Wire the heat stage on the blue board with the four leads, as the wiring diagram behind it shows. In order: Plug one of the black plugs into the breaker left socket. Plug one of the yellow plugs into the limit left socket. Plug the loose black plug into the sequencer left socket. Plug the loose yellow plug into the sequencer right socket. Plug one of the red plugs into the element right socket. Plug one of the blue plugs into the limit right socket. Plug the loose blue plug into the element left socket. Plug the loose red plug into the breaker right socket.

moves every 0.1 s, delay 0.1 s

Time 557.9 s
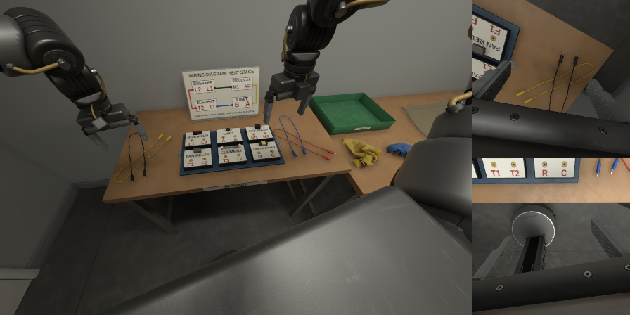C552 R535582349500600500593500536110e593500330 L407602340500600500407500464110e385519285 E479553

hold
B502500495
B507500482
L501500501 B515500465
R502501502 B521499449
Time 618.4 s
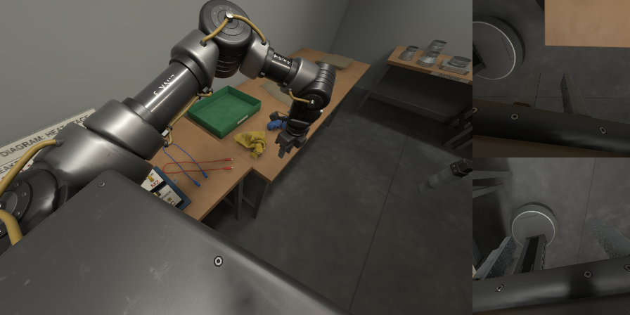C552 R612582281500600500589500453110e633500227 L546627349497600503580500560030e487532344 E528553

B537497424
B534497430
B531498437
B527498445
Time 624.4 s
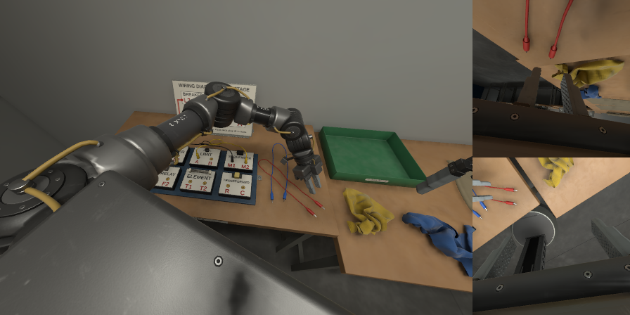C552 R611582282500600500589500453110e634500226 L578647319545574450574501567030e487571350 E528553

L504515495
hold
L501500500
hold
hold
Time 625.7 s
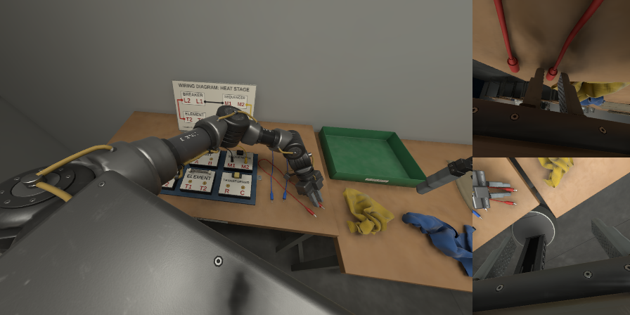C552 R611582282500600500589500453110e634500226 L584662312548571448574500567021e493584342 E528553

hold
L500500500500500500479
hold
hold
hold
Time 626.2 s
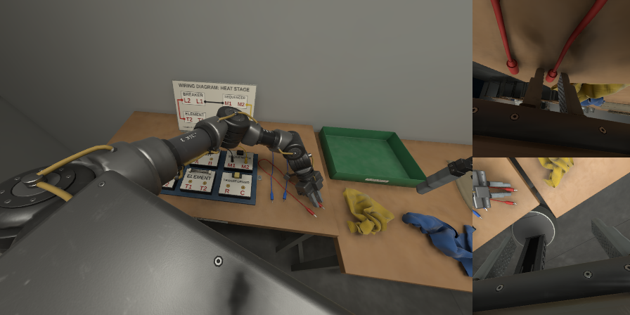C552 R611582282500600500589500453110e634500226 L584662312548571448574500568015e494585342 E528553

hold
hold
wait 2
L494487502502504501500
L488473506503507503500
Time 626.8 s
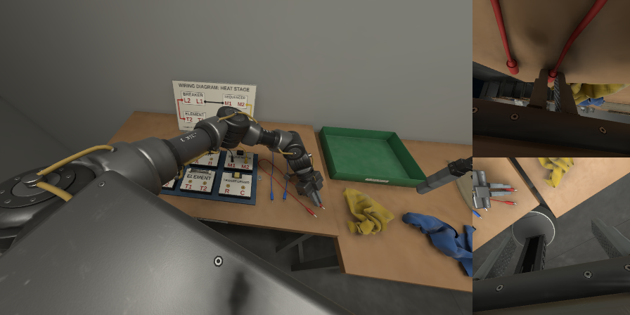C552 R611582282500600500589500453110e634500226 L584662312548571448574500568011e494585342 E528553

L481458514506512504500
L477454520507515506500
L472455529510519506500e506438508
L467459536512523507500
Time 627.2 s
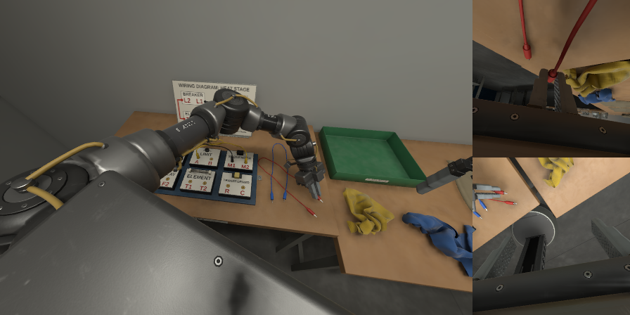C552 R611582282500600500589500453110e634500226 L578649316537576447582499557011e493571346 E528553

L462466541514526507500
L460472544515528506500
L456478546517529505500
L454481547518531503500
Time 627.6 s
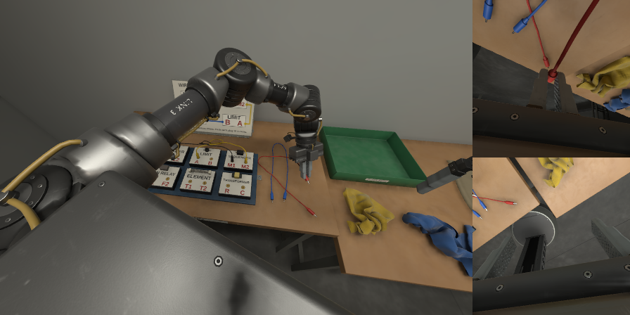C552 R611582282500600500589500453110e634500226 L566637329517586452595499532011e496548346 E528553

L450485544520532502500
L448489540520533499500e479465505
L445492533520533497500e463475515
L443494526520534495500e450479520
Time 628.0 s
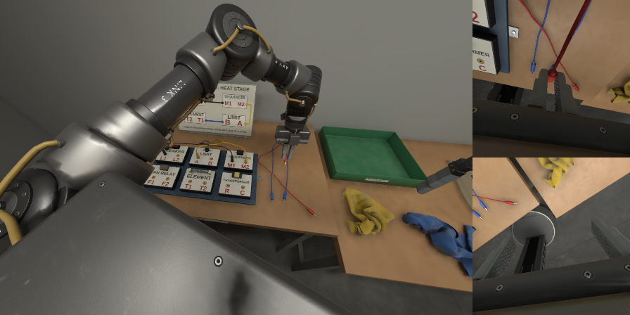C552 R611582282500600500589500453110e634500226 L546629348497597475599499486011e493532345 E528553

L442496516519534493500e440482521
L442498507517533491500e433487520
L442499497516532489500e425492519
L443499489514531487500e420503516
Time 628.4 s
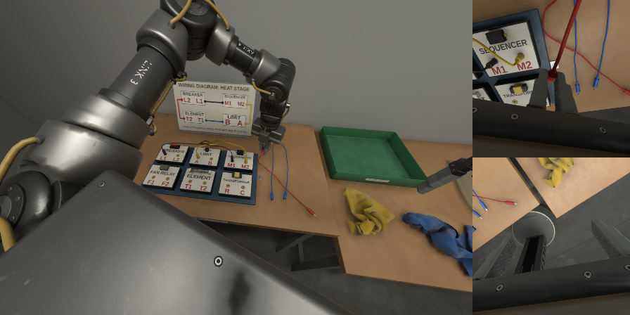C552 R611582282500600500589500453110e634499225 L524628355501600501583500444011e471525353 E528553

L445500483512530487500e414511513
L445502479510529486500e410518506
L447503476508529485500e399531498
L447504474507529484500e386545485
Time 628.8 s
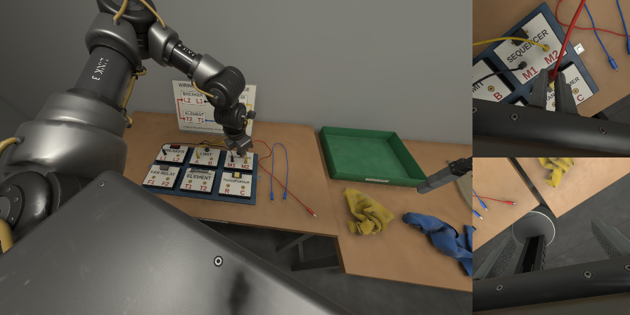C552 R611582282500600500589500453110e634500225 L503628350522597514554500416011e438528358 E528553

L448505474505529484500e377553467
L448507475504529483500e379551446
L450510476502530482500
L452514479501531481500
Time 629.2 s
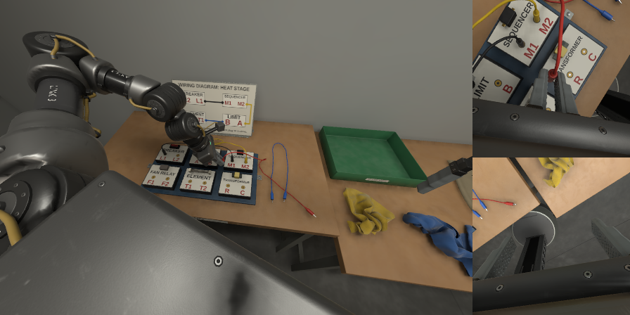C552 R611582282500600500589500453110e634499225 L483629340546588508517499402011e394546347 E528553

L460521483500529482500
L470526487499525484500
L484527492499518489500
L494525496499511494500
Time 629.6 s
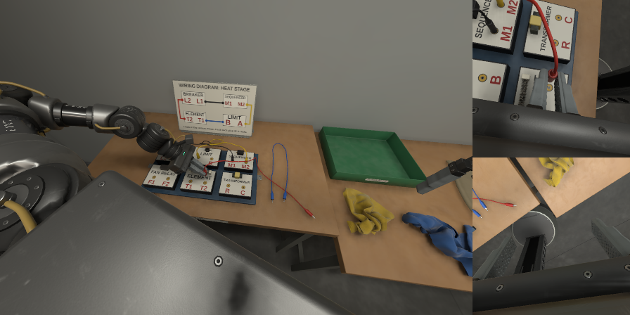C552 R612582282500600500589500453110e635500226 L467637333565575487480500402011e369557325 E528553

L500516499499506498500e507507507
L500507499
hold
hold
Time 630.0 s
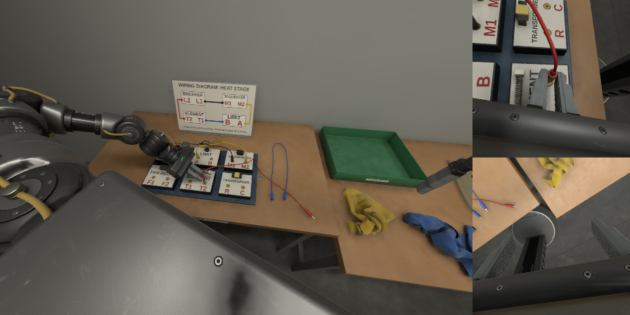C552 R611582282500600500589500453110e634499225 L465644331567571478469500405011e370559325 E528553

hold
L501503501
L502507500
L501509500
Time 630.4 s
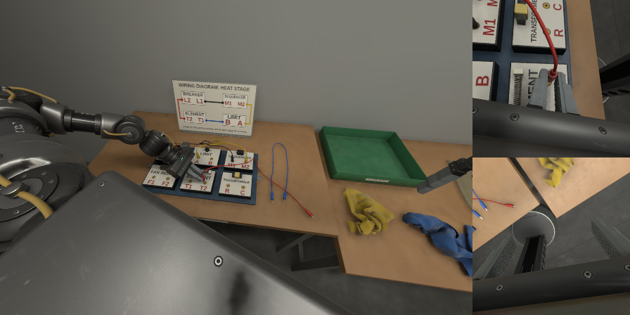C552 R611582282500600500589500453110e634499225 L465644332567571478470500405011e370559326 E528553

L500508499
L500506500
L500505500
L500505500
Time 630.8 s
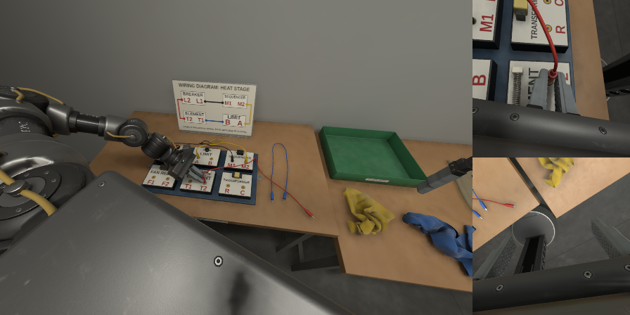C552 R611582282500600500589500453110e634499225 L465647331567571478470500405011e371560327 E528553

L500505500
hold
L500504500500500500500
hold
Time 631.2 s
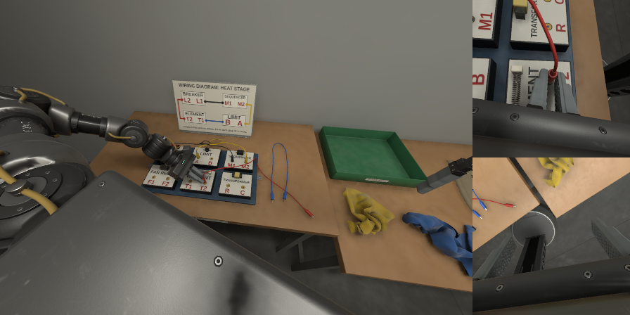C552 R611582282500600500589500453110e634500226 L465648332567571478470500405011e371561328 E528553

hold
hold
L500504500
L500506500
L499508500
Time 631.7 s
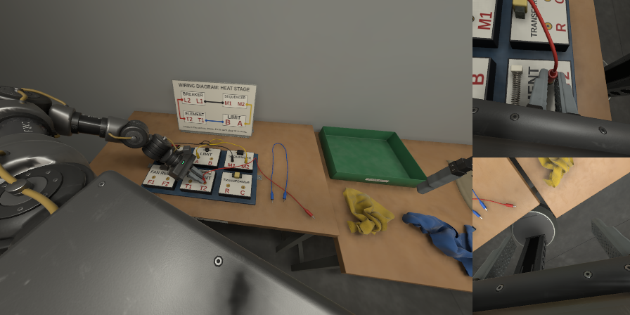C552 R611582282500600500589500453110e634500226 L465648332568570478469500405011e371561328 E528553

L499510500
L499512500
L499513500
hold
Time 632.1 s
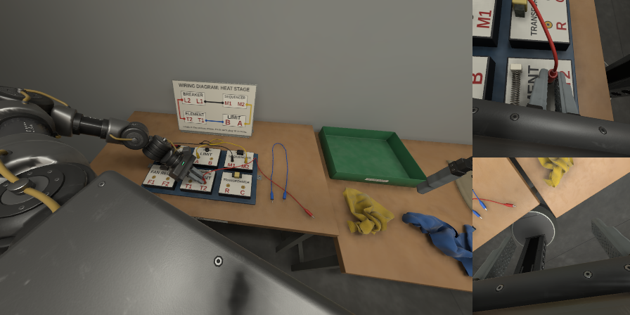C552 R611582282500600500589500453110e634500226 L465650332568570478469500405011e372562329 E528553

hold
L499505500
L499501500500500503519
L499500500
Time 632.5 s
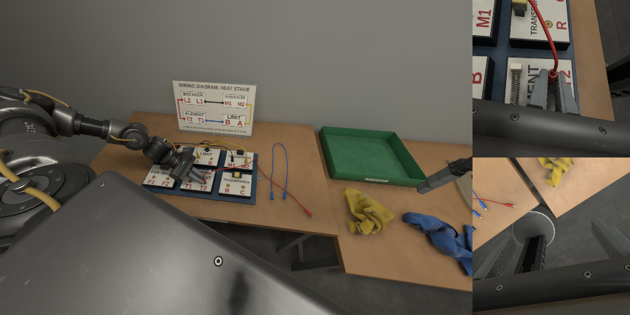C552 R611582282500600500589500453110e634500226 L465650332569569478469500405011e372562329 E528553

hold
hold
L499497500
L493489505500499500500
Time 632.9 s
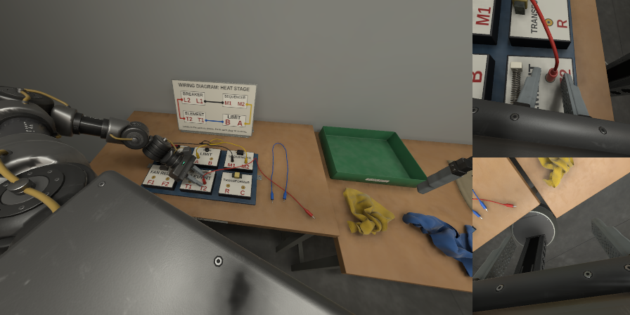C552 R612582282500600500589500453110e634499225 L465650331567571478469500405030e372561328 E528553

L488479511501498501500
L497468518502494505500
L513462523502489509500
L529466528502484514500
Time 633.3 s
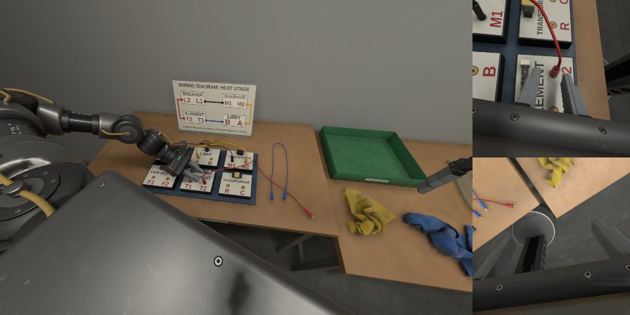C552 R611582282500600500589500453110e634499225 L462643335566572481473500404030e368559324 E528553

L539474532502480517500
L545484533501477520500
L546491533500474521500
L547496530499473523500
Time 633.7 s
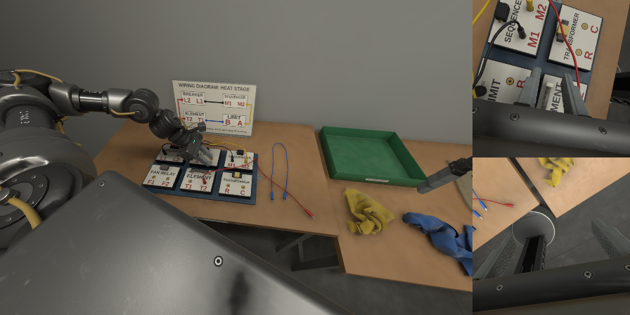C552 R612582282500600500589500453110e634499226 L473633345555583495493499400030e381554338 E528553

L546499525497472523500
L546501518494472523500
L544504510492471523500e609478523
L542506498489471522500e606480510
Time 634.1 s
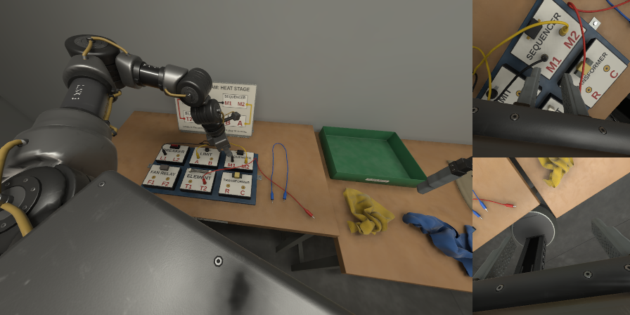C552 R611582282500600500589500453110e634499225 L493631357523597507533499406030e419545358 E528553

L540506489488471521500e596485500
L538507479486472519500e587492492
L537509471484472518500e576500488
L536512463482472516500e566512486
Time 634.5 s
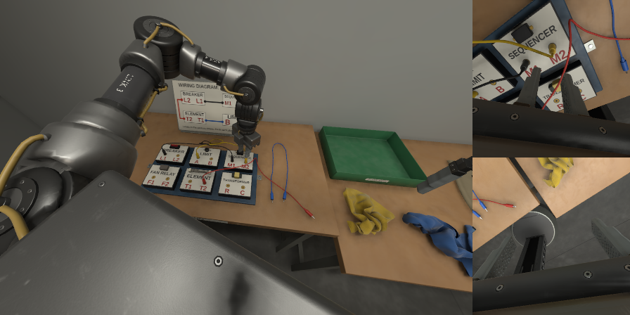C552 R611582282500600500589500453110e634499225 L509634354494600494566499425030e457539360 E528553

L536514459481472514500e556520485
L536518457480472512500e546529485
L536522459479473510500
L534525465481476507500
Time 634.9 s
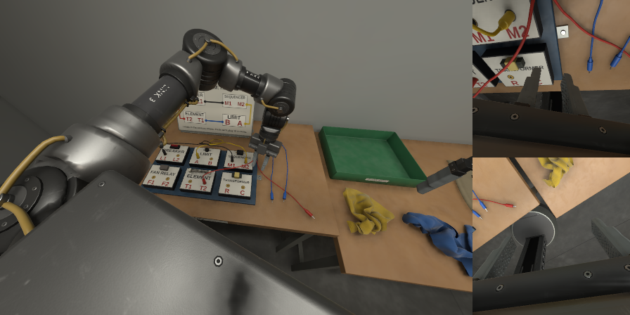C552 R611582282500600500589500453110e634499226 L523639339482592465590500456030e480546354 E528553

L531526473483479504500
L525524483487484502500
L519521490490488501500
L511513496494493501500
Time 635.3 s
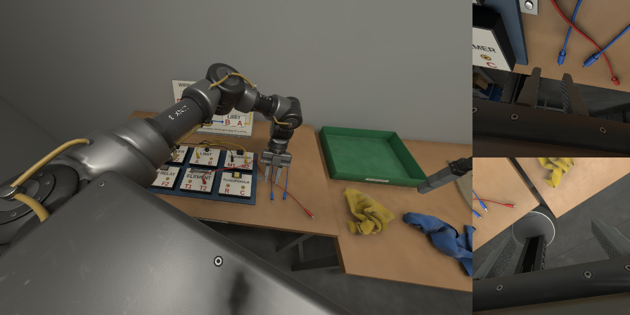C552 R611582282500600500589500453110e634499225 L535649328490580440599500483030e490562350 E528553

L503505499498497500500
hold
L499500500
hold
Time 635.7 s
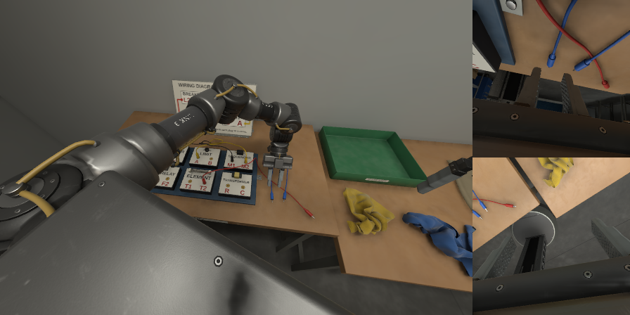C552 R611582282500600500589500453110e634499225 L538652327493576436599500489030e491566348 E528553

L500504497500500500495
L499509491500499500500
L498516485500498500493
L497519484
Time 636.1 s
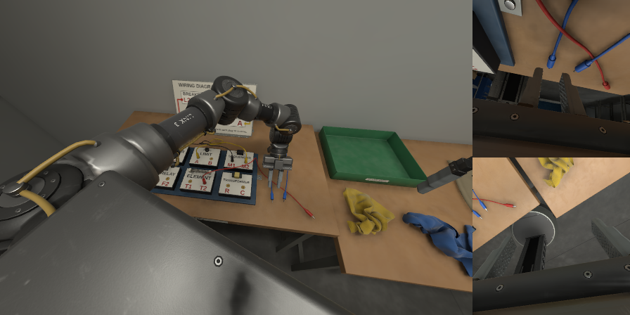C552 R611582282500600500589500453110e634499225 L538654326493576436599500490025e491567348 E528553

L497520487500499500500
L498516492500499500500
L499512495
hold
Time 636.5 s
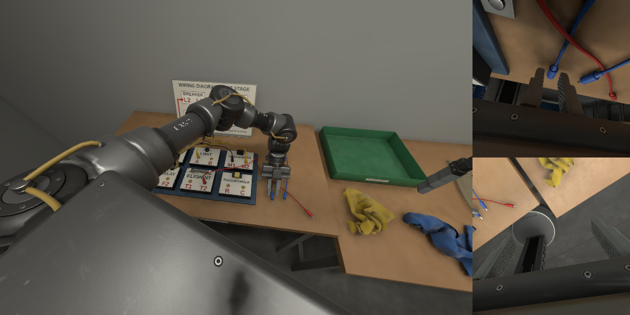C552 R611582282500600500589500453110e634499225 L537661320494576436600500491021e489574348 E528553

L500502500
hold
L500501500500500500479
hold
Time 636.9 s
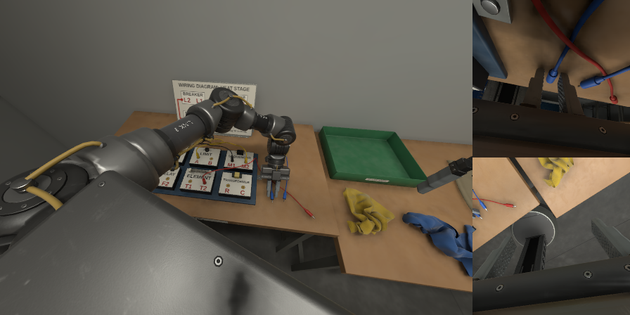C552 R611582282500600500589500453110e634499226 L537662320495576436600500492021e489575348 E528553

hold
hold
hold
hold
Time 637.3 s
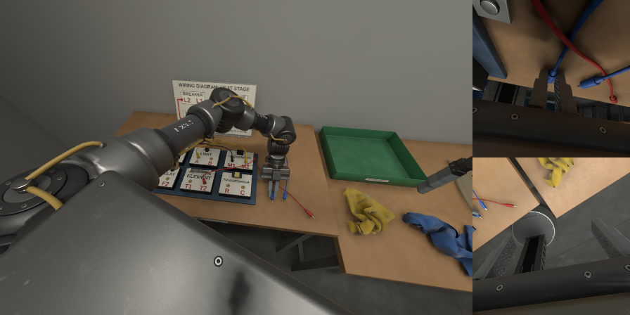C552 R611582282500600500589500453110e634499225 L537662320495576436600500492011e489575348 E528553

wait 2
L496488502502502500500
L492474505505505499500
L487459509507509499500
L482453511509512499500
L476451515512516497500e484447512
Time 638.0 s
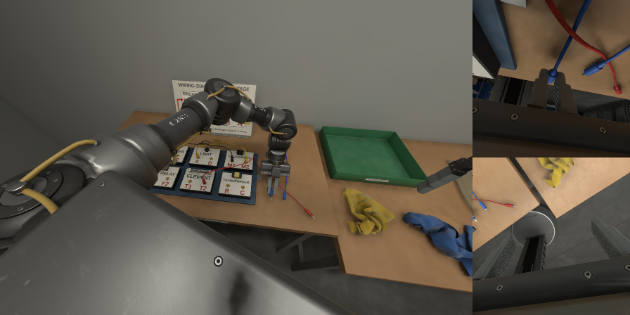C552 R611582282500600500589500453110e634499225 L534654322492580440599500486011e486567351 E528553

L470454520516520496500e482438509
L465462524518524494500e479439506
L462468527519526492500e472445505
L460477528519527489500e462457506
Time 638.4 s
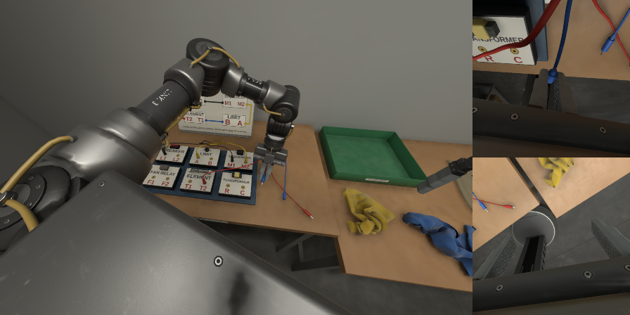C552 R611582282500600500589500453110e634499225 L524636329484591461592500461011e478545355 E528553

L461483528519528487500
L462488528517528485500
L463491527516528484500e438490508
L463495527514528482500e425500507
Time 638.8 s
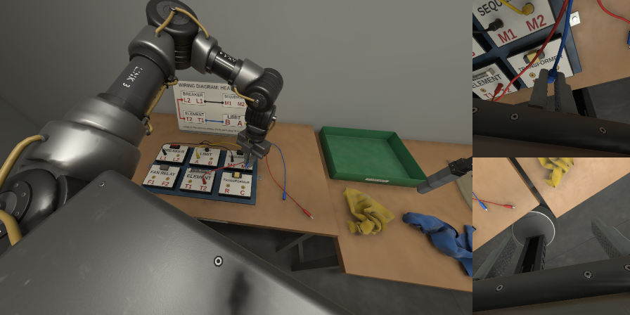C552 R611582282500600500589500453110e634500225 L509629340491599490572499430011e462531357 E528553

L464497526513528481500
L464499525511528480500
L465500523508528479500
L466501522506528477500
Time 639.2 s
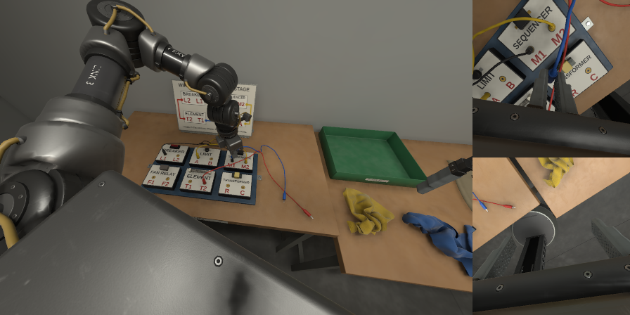C552 R611582282500600500589500453110e634500225 L495627350516599507541500409011e430533359 E528553

L466502521504528477500
L466504520503528476500
L468507518501528477500
L470512516499528477500
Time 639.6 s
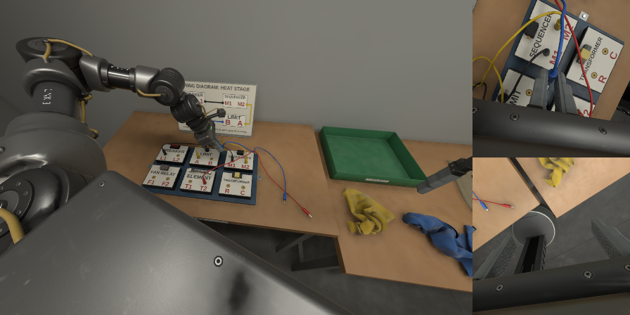C552 R612582282500600500589500453110e635500225 L482628358546589501504499400011e393547346 E528553

L472517514497527478500
L478524510496523481500
L485529505496518485500e511513509
L494528501497512491500
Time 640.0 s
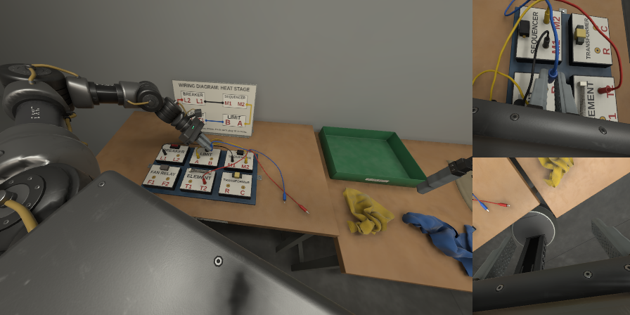C552 R611582282500600500589500453110e635500226 L471635364566572478470499405011e383555339 E528553

L498522499498507495500
L501513498
L500505499
hold
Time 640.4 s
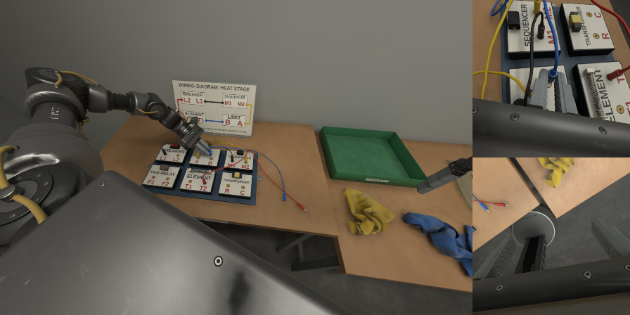C552 R611582282500600500589500453110e634499225 L469644364569565468458500409011e387559343 E528553

hold
hold
hold
hold
L500500499500492500500
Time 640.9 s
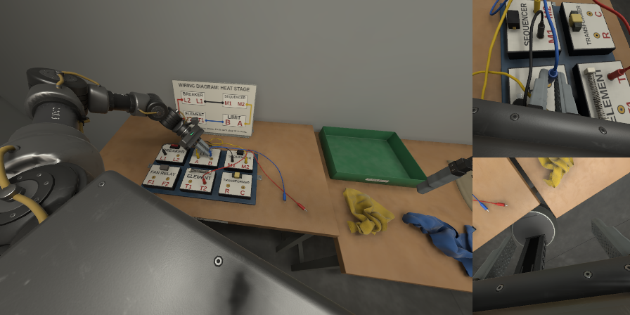C552 R611582282500600500589500453110e634500225 L469644364569565468459500409011e387559343 E528553

L500500499500483500500
L500500498500474499500
L499499499500468499500
L499499500500466499500
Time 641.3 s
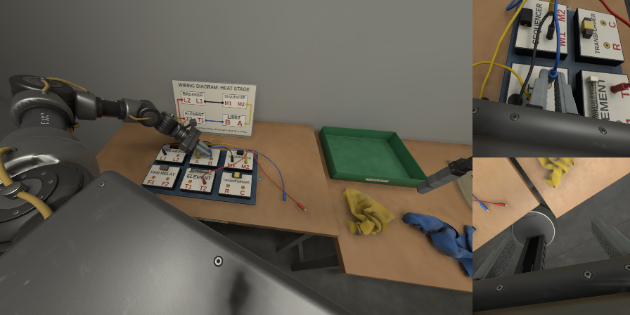C552 R611582282500600500589500453110e634499225 L469644363575565486482500402011e381560337 E528553

L500499500500467500500
L500499500500471500500
L500499500500475500500
L500500500500480500500
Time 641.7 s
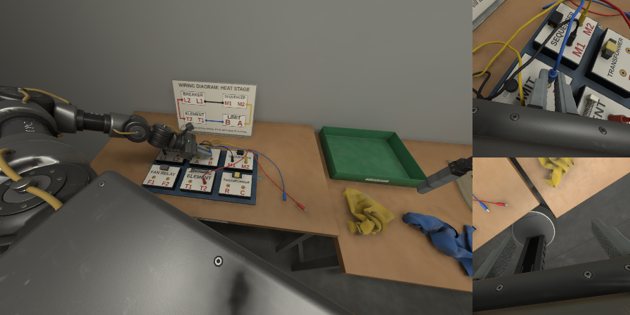C552 R611582282500600500589500453110e634500226 L469644364575565514519500402011e372562329 E528553

L500500500500486500500
L499500500500493500500
hold
hold
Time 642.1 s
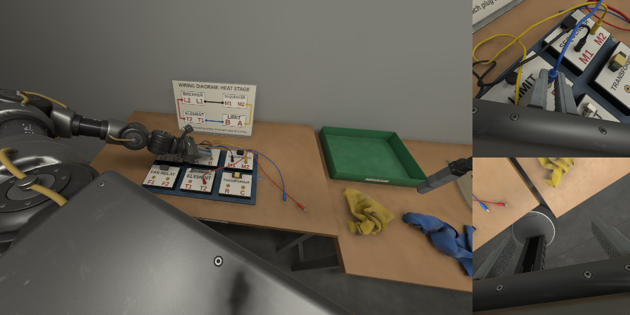C552 R611582282500600500589500453110e634500225 L469644364570565530539500408011e371562327 E528553

hold
L500504499
L501508499
L501509500
L501508500
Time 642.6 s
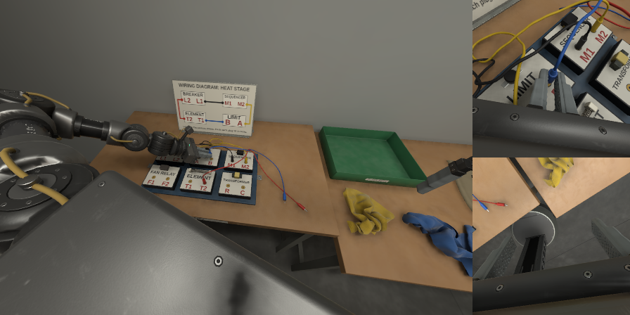C552 R611582282500600500589500453110e634500226 L469646363570565529539499408011e371563327 E528553

L500506500
L500506500
L500505499500499500500
L500505499
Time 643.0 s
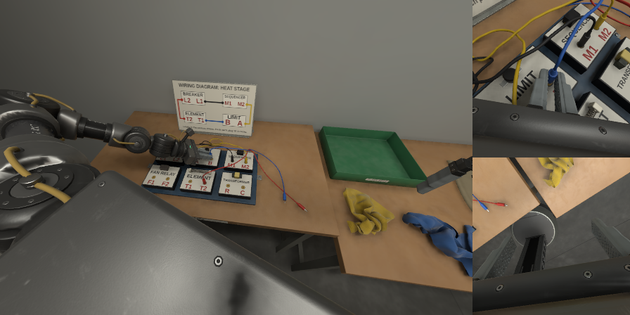C552 R611582282500600500589500453110e634500226 L469648364570565530539500408011e372564328 E528553

hold
hold
hold
L499504499
L499507500
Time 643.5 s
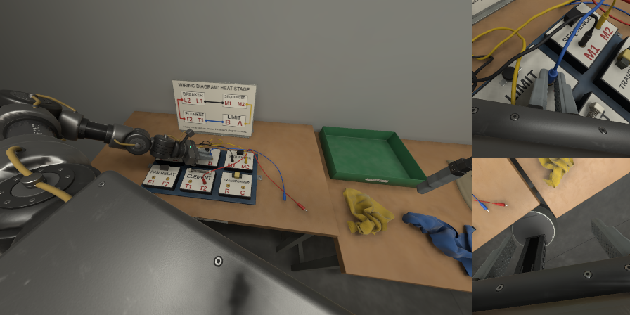C552 R611582282500600500589500453110e634500225 L469649364570564531540500408011e373565329 E528553

L498509500e505501505
L498511499
L498512499
L498512499
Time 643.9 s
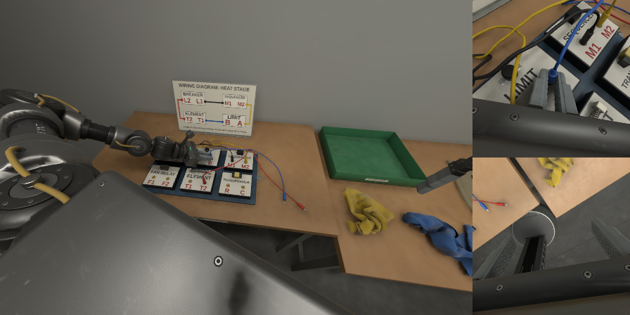C552 R611582282500600500589500453110e634500226 L469650364571563531540500408011e373565330 E528553

L498512499
hold
hold
L498506499
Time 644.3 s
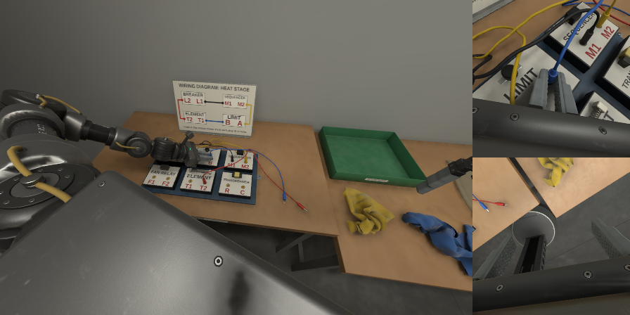C552 R611582282500600500589500453110e634500226 L469650365572562532540500408011e374565331 E528553

L499501500498501503519
L499500500
hold
L500499499
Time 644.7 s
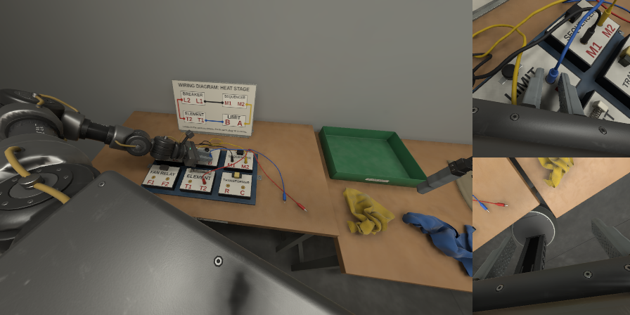C552 R611582282500600500589500453110e634500225 L469650364571564530539500408029e373565329 E528553

L499497498
L492489497500499501500
L488478496499498502500
L498466500497496505500
